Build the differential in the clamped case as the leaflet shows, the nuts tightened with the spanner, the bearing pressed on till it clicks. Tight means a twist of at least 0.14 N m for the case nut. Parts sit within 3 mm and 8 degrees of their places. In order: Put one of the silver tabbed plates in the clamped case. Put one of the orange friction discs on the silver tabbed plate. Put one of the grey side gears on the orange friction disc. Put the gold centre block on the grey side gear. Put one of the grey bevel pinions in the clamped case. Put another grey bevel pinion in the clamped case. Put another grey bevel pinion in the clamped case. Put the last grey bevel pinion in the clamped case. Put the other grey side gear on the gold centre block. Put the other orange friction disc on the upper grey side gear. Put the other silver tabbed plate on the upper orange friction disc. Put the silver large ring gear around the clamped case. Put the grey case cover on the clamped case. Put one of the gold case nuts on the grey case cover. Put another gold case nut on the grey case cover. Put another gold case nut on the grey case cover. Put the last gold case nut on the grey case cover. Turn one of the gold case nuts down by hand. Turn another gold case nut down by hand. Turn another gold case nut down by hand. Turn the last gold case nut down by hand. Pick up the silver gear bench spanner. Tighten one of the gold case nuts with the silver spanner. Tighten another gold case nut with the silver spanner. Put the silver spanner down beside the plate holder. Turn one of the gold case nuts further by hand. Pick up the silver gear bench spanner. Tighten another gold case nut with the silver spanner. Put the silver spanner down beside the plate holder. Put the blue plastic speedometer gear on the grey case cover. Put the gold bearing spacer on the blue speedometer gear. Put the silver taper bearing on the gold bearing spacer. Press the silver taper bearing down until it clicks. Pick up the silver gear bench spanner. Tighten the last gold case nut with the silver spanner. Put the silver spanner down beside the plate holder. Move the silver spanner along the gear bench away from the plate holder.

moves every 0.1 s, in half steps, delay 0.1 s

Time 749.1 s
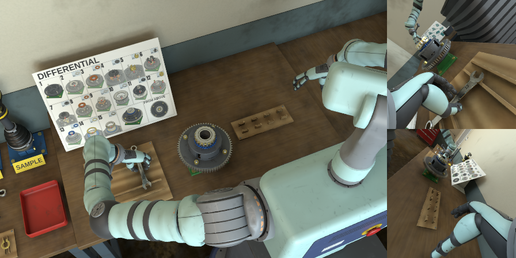C558 R594754448499600500401499517081t513492604i518586605m504586605e675685408 L449786393507600500405507468019t512477604i518444605m504444606e443715326

hold
hold
Lt500495500i500505500m500506500
hold
Li500506500m500506500
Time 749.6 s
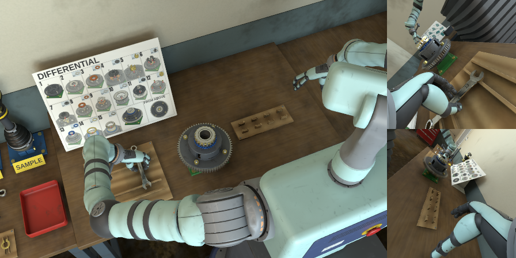C558 R594754448499600500401499517081t513492604i518586605m504586605e675685408 L449786393507600500405507468013t512474604i518448606m504448606e443715326

Lt500499500i500501500m500501500
Lt501496499i500503499m500502499
Lt501492497i500504498m500502498
hold
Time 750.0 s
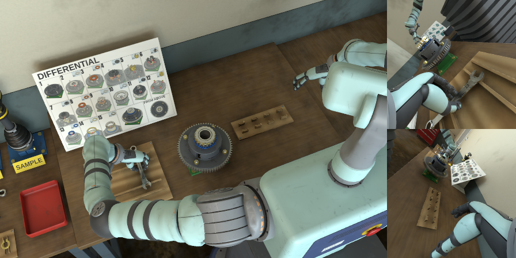C558 R594754448499600500401499517081t513492604i518586605m504586605e675685408 L449786393507600500405507468010t513472604i518450605m504450605e443715326

Lt501492498i500505499m500504499
hold
hold
Li499505498
L500492497
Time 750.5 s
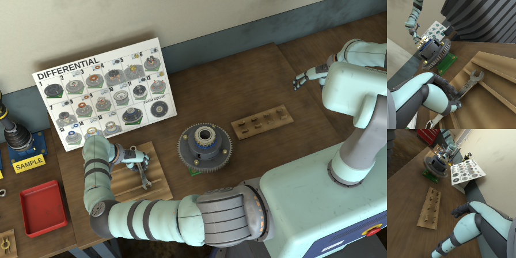C558 R594754448499600500401499517081t513492604i518586605m504586605e675685408 L449786393507600500405507468009t513472604i518450606m504450606e443715326

L500484497
L503476500
L506468500
L513456502500502497500
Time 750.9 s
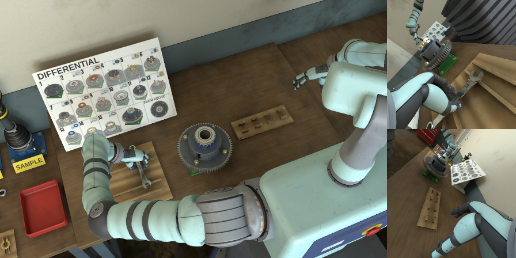C558 R594754448499600500401499517081t513492604i518586605m504586605e675685408 L449783393507600500405507468009t513472604i517450605m504451606e442713324

L527446506500506497500
L539436511500510500500
L547426514499514499500e485464511
L552420516500514497500
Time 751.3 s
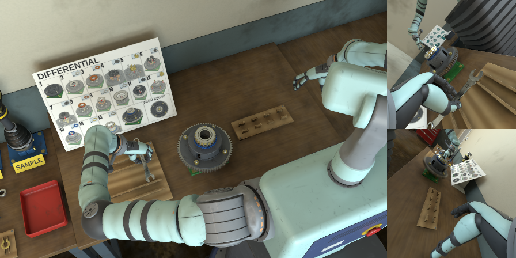C558 R594754448499600500401499517081t513492604i518586605m504586605e675685408 L455771395507600499404507473009t513472604i517450605m504451606e439707324

L556416517500514497500
L561420518500520497500t500492498
L570430518499526499500
L581444519499534499500
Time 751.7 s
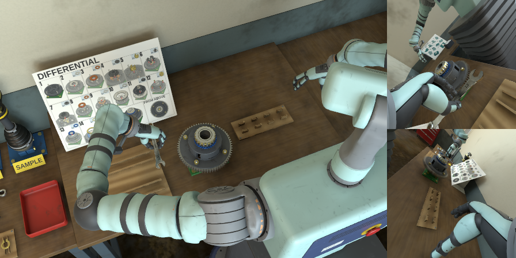C558 R594754448499600500401499517081t513492604i518586605m504586605e675685408 L468754399508600498401508487009t513473604i517450605m504451606e438701330

L587458519499540499500
L591468518499544499500
L591472515501544499500
L590474513501544499500
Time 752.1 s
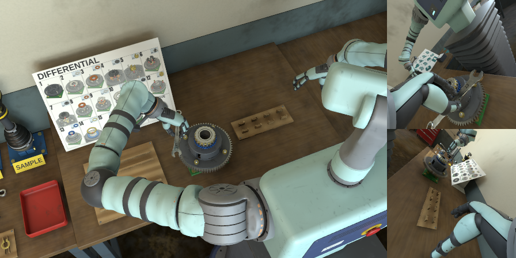C558 R594754448500600500401500517081t513492604i518586605m504586605e675685408 L487746404508600495402508517009t513473605i517450605m504451606e443700345

L583480509500544500500
L579488504500544500500
L574496498501544499500
L571500495500546497500
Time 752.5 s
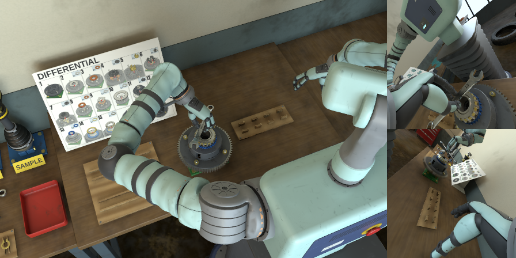C558 R595754448499600500401499517081t513492604i518586605m504586605e675685408 L505743406505600493413508549009t513473605i517450605m504451606e452700360

L570502494499546499500
L570502494500544500500
L570504494501544499500
L567508491501544499500t499491497i500504499
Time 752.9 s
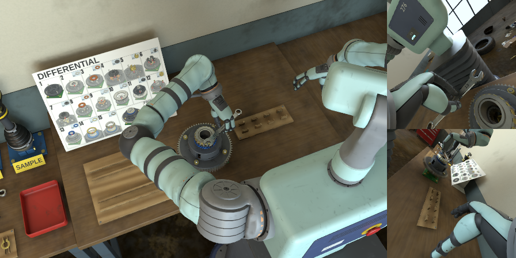C558 R595754448499600500401499517081t513492604i518586605m504586605e675685408 L521744405503600491435509576009t513473605i517450605m504451606e465701373

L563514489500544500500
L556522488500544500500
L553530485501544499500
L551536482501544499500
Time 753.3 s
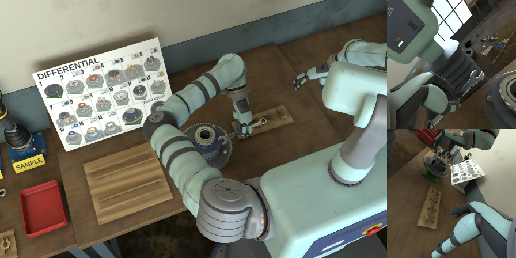C558 R595754448499600500401499517081t513492604i518586605m504586605e675685408 L534749403500600490465509593009t512472604i518450605m504450606e479702381

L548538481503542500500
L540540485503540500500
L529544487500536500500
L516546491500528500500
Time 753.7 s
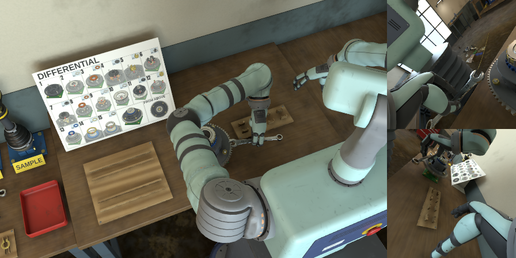C558 R595754448499600500401499517081t513492604i518586605m504586605e675685408 L544758400497600491496509600009t511472604i518450605m504450606e493707384

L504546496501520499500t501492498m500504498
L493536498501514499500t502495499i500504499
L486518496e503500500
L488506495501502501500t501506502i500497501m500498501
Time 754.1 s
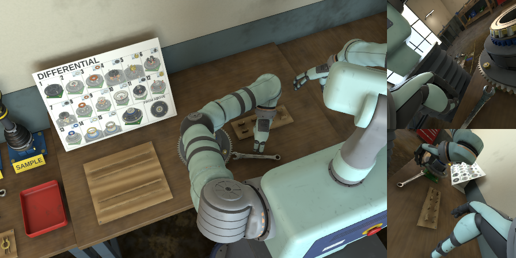C558 R595754448499600500401499517081t513492604i518586605m504586605e675685408 L545768400496600491510509599000t512464602i518454604m504454604e496710383

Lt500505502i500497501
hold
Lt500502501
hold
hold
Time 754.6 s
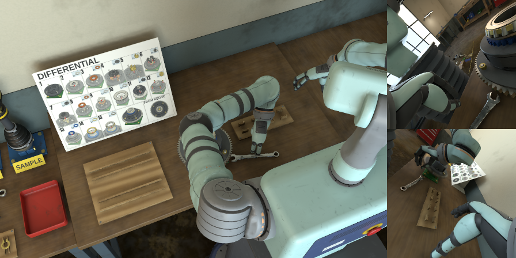C558 R595754448499600500401499517081t513492604i518586605m504586605e675685408 L544768400495600492510509599005t513470605i518452605m504452605e496710383

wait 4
Li500498501
Lt500508502i500489503m500504497
Lt500521502i498480502m501513481
Lt500534500i497471500m501513467
Li496476498m501506467
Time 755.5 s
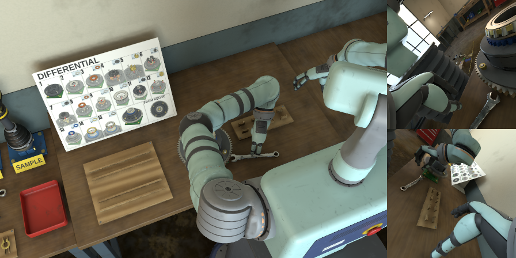C558 R595754448499600500401499517081t513492604i518586605m504586605e675685408 L544768400495600492510509599021t513483607i517437608m504462593e496710383

Lt501520497i497482497m501499477
Lt500511497i498489497
Li499493498
hold
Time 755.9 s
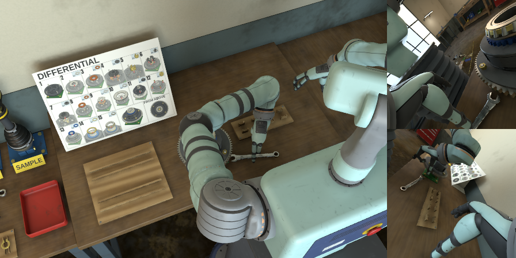C558 R595754448499600500401499517081t513492604i518586605m504586605e675685408 L544768400495600492510509599057t513508604i513413605m505464563e496710383

hold
L499504499500498500500t500494501i500502501
L500510500503496500500t500490499i500508501
L499514501503496500500t500487494i500511496
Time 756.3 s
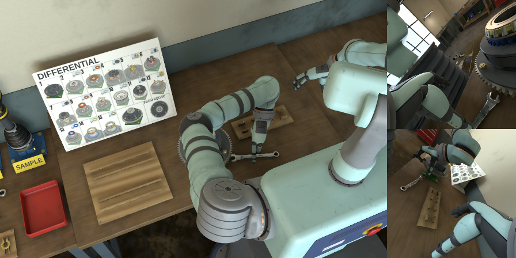C558 R595754448499600500401499517081t513492604i518586605m504586605e675685408 L544769400495600492509509599056t513507604i513413604m505464563e496711382

L499516501503496500500t500487488i500512491
L500516503503494500500t500490488i500511487
L500514503t500489492i500510490
L499514501501496501500t501490496i501510495
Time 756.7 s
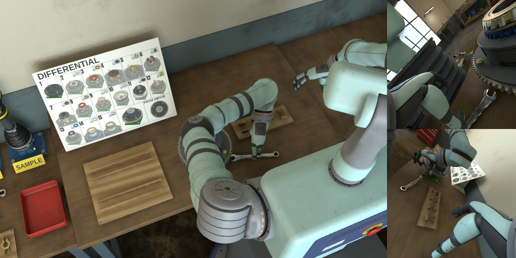C558 R595754448499600500401499517081t513492604i518586605m504586605e675685408 L544773401496600493506507600031t513491593i513430594m505464563e498713381

L499514501503494500500t501492499i501510499
L500516503503494500500t501497500i501505500
L501516501503496500500t500499500i500504500
L501514501503496500500
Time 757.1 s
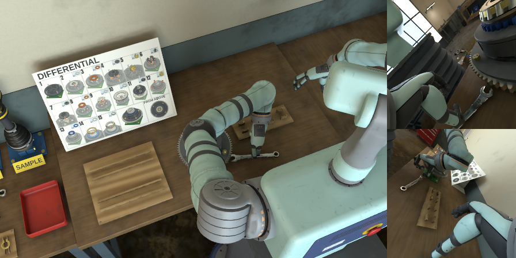C558 R595754448499600500401499517081t513492604i518586605m504586605e675685408 L544777402495600494502506600018t514482591i514440592m505464563e499716380

L500514503503496500500t500499500i500502500
L499516501503496500500
L500516500503494500500t500498499i500503499m500500499
L500514503t500499500i500501500m499500500
